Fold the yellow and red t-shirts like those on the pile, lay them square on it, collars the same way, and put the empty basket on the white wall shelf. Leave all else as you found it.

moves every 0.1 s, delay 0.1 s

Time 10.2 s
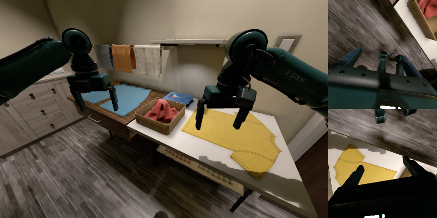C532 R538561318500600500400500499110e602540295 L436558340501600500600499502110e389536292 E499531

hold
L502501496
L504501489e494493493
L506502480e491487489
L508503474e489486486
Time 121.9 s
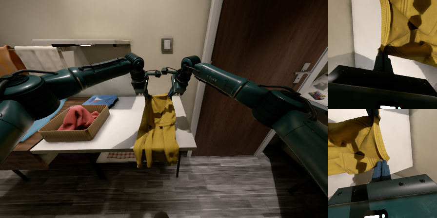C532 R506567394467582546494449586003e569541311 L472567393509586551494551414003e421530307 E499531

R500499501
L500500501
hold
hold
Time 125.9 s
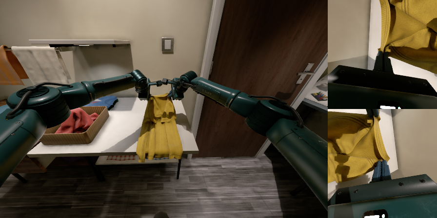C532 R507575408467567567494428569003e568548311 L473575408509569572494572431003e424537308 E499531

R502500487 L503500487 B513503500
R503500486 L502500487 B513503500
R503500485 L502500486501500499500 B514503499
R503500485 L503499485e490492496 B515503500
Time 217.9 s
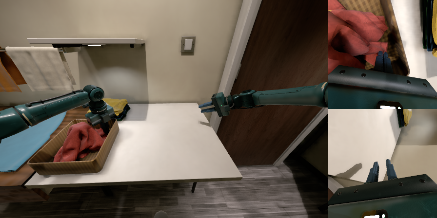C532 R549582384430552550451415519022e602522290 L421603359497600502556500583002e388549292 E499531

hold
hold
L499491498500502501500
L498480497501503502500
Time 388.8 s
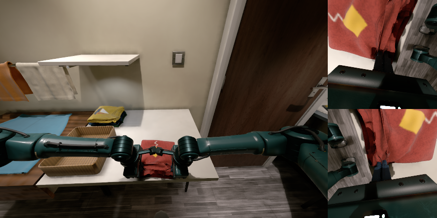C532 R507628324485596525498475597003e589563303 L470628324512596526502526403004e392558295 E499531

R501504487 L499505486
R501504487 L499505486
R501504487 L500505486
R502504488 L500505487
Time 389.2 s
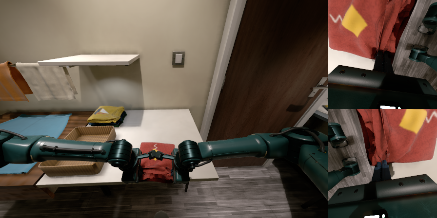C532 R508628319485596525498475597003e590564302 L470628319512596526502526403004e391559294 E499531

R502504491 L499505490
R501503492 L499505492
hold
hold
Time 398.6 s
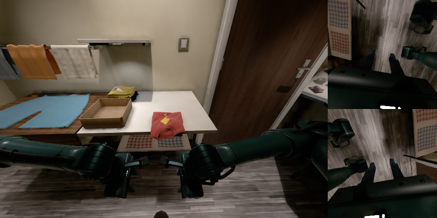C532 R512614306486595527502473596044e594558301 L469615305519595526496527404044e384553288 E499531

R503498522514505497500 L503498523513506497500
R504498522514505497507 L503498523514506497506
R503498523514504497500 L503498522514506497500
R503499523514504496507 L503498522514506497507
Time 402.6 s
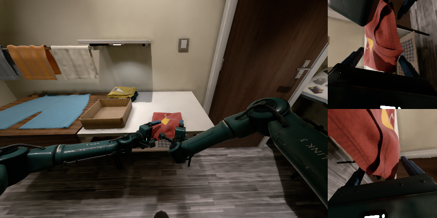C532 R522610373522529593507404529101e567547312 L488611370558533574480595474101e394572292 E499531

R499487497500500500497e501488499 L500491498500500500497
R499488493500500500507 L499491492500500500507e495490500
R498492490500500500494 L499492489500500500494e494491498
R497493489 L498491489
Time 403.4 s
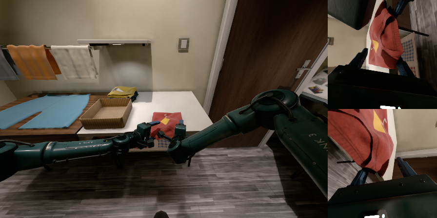C532 R521603367522529593507404529075e568541311 L487605365558532575480595475075e391567291 E499531

R499494499 L500493500
hold
hold
hold
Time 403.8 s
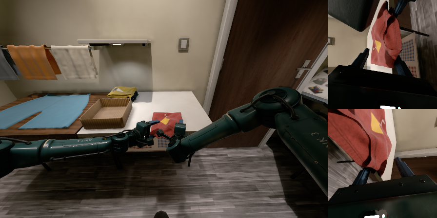C532 R520601367522530593507404529072e568540311 L487602365558532575480595474072e390565292 E499531

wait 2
R500501500500500500488 L500501499500500500488
R500503500500500500476 L500503499500500500476
R500505499 L499505499
R499506498500499500478 L499506499500500500475
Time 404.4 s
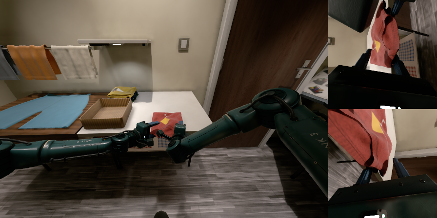C532 R520602367522530593507404529054e568540311 L487603364558532575480595474057e390565291 E499531

R499506498 L498506498
R499507498500500500490 L498506498500500500483
R500507498500500500490 L499506498
R500506498500500500490 L499506499500500500489
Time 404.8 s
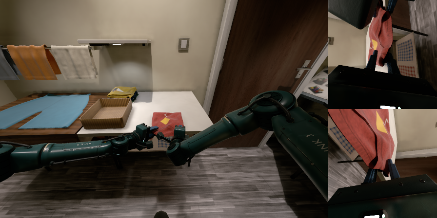C532 R520605366522529593507404529027e567542312 L486606363558533575480595474026e390567290 E499531

R500505498500500500490 L499505499
R500505498500500500490 L498506499500500500491
R500505498500500500492 L499505499500500500492
R500505499500500500494 L499504499
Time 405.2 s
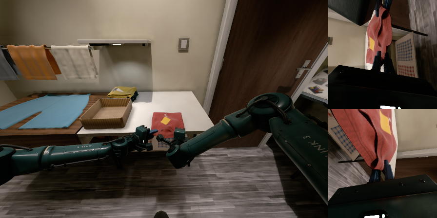C532 R520606365521529593507404528010e566544312 L486608363558532575480595474009e389569290 E499531

R500503499500500500495
hold
L500502500499500500495
L500502500499500500495
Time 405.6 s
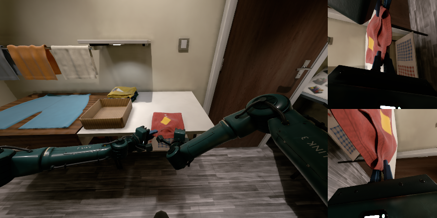C532 R520607365521528593507404527009e566544312 L486609363558532575480595475008e389570289 E499531

hold
hold
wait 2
R500496501 L499496501
R500489503 L499488503
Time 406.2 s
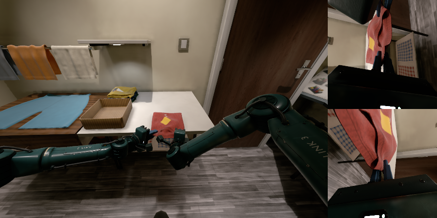C531 R520607365521528594507404527009e566544312 L486608363559532575480595475007e389570289 E499531

R500482506 L500479505
R500476507 L501473507
R500473509 L501470508
R501473510501499500500 L501471508500499500500
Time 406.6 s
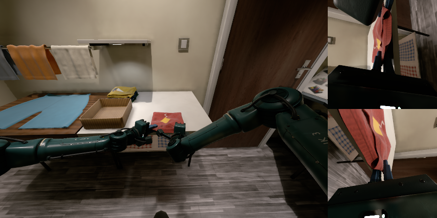C532 R520599367521529593507404529008e568540311 L486599365558532575480595474007e389564291 E499531

R501473512501498500500 L501472509501498500500
R501472513501497500500 L502472510501498501500
R501472514501497500500 L502472511501497501500e507475508
R501472515501497500500 L502472511500497500500
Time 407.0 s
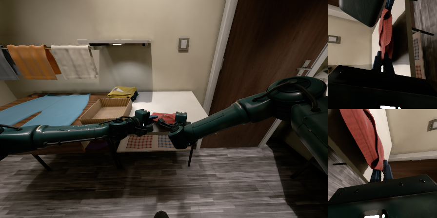C532 R520587372519529594506404528008e572532309 L486587369556532576480595475007e390555293 E499531

R502473515501497500500 L503473511500497500500
R504473514501497500500 L503474510501497500500
R505475512501496500500e512483491 L505476508501496500500
R506476511501494500500 L507476506501494500500
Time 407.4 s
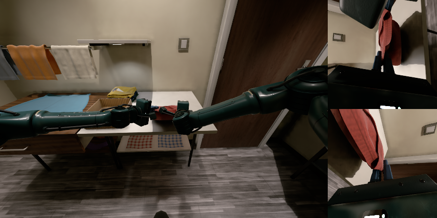C532 R522576378514528595505404527008e576526306 L487576374552531579482595474007e393545296 E499531

R507477511501491500500 L510477504501491500500
R509479511500489501500 L512478501500488500500
R510479511500487501500 L514479498500487500500
R510479510501487500500 L515479496501487500500
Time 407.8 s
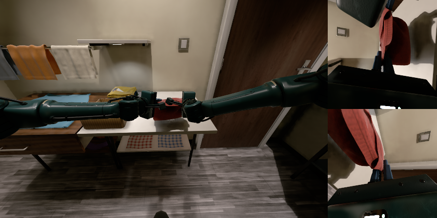C532 R525566383501528596501404528008e584521301 L492566375541531586485595472007e399540300 E499531

R510480510501487500500e528501484 L516480495501487500500e530485512
R510481510501487501500e528507485 L517480494501487500500
R511482510501487501500e527510485 L519482493500487500500
R511483509501487500500e524511486 L519484493500487500500
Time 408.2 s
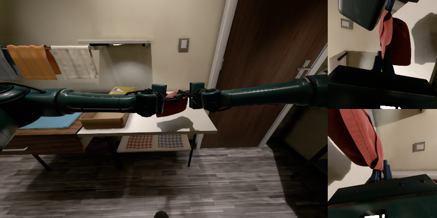C532 R529558387483527595497404527008e596521295 L499558372524530592490595471007e411534305 E499531

R510484507501487500500e520509487 L519484493500487500500
R510485506501487500500e517505487 L519485492501487500500
R510486504501487501500e513501488 L519487491501487500500
R511486502501487501500e510494487 L520487491500487501500
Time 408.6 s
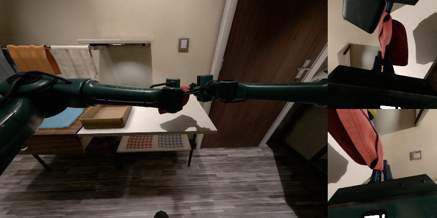C532 R534551390465526590492403525008e604524289 L507551369506530595496595471007e427529308 E499531

R511488500501487501500e505486488 L522488489500487501500
R511488499500487500500e499478489 L522489488500487500500
R511490498500488500500e495476491 L521490489501488500500
R511491498501489501500e493477492 L520492490501489500500
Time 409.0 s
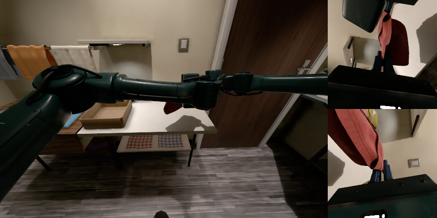C532 R538546390449525582488403522008e607519284 L516546365487530595501595470007e446526308 E499531

R508494498500491500500e494483495 L517493491500491500500
R506496498500493500500e496490497 L513495493500494500500
R503498498 L506498496500497500500
L502500499
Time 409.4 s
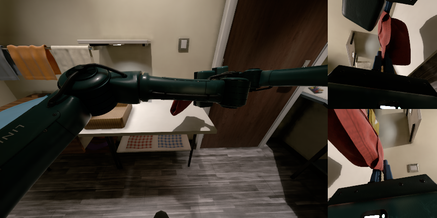C532 R542544389439524575486403520008e604512282 L523544361476529593504596471007e460525305 E499531

hold
hold
hold
hold
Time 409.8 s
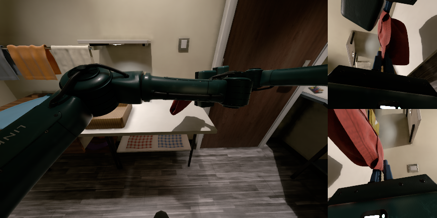C532 R542544389439524575486403520008e604511281 L523544361476529593504596471007e461525304 E499531

hold
hold
B502500501
B509500505
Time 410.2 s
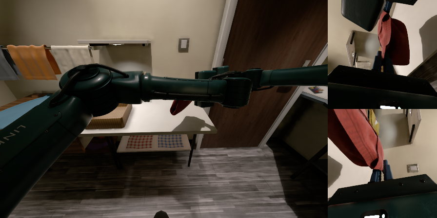C532 R542544389439524575486403520008e604511281 L523544361476529593504596471007e461525304 E499531

B518499511
B529499518
B538499523
B547499528
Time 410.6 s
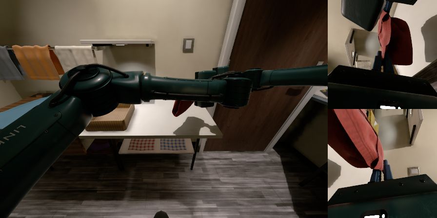C531 R542543389439524575486403520008e604511279 L523543361476529593504596471007e461525303 E499531

B554499533
B560500537
B565500540
B568500543
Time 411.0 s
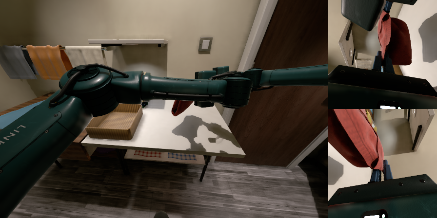C531 R542544389439524575486403520008e605511276 L523543361476529593504596471007e462525302 E499531

B570500544
B570500543
B568500542
B565500541
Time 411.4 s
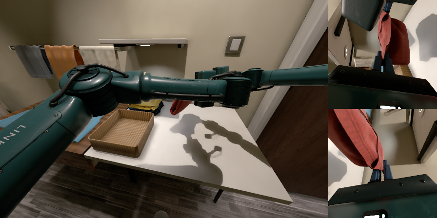C532 R542544389439524575486403520008e605511276 L523544361476529593504596471007e462525301 E499531

B561500538
B556499535
B549499531
B541499525
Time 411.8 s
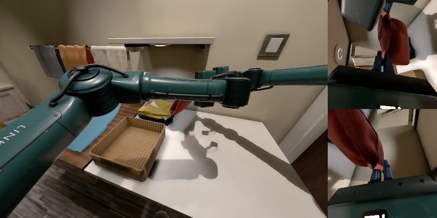C532 R542544389439524575486403520008e605511277 L523544361476529593504596471007e462525302 E499531

B532500519
B522500513
B511500508
hold
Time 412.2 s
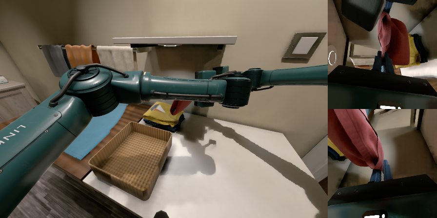C532 R542544389439524575486403520008e604511280 L523544361476529593504596471007e461525303 E499531

hold
hold
hold
hold
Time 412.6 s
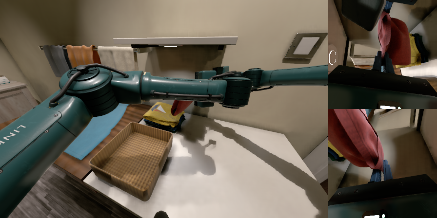C532 R542544389439524575486403520008e604511281 L523544361476529593504596471007e461525304 E499531

hold
hold
hold
hold
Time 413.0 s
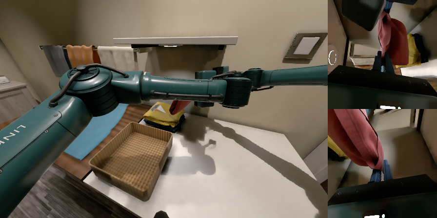C532 R542544389439524575486403520008e604511281 L523544361476529593504596471007e461525304 E499531

hold
hold
hold
hold
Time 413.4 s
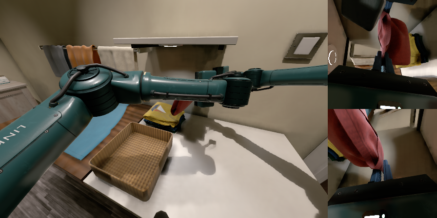C532 R542544389439524575486403520008e604511281 L523544361476529593504596471007e461525304 E499531

hold
hold
hold
hold
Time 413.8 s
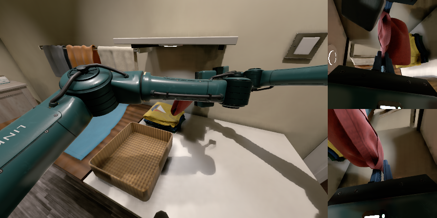C532 R542544389439524575486403520008e604511281 L523544361476529593504596471007e461525304 E499531

hold
hold
hold
hold
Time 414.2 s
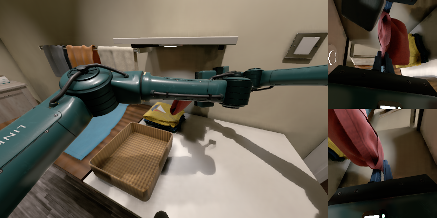C532 R542544389439524575486403520008e604511281 L523544361476529593504596471007e461525304 E499531

hold
hold
hold
hold
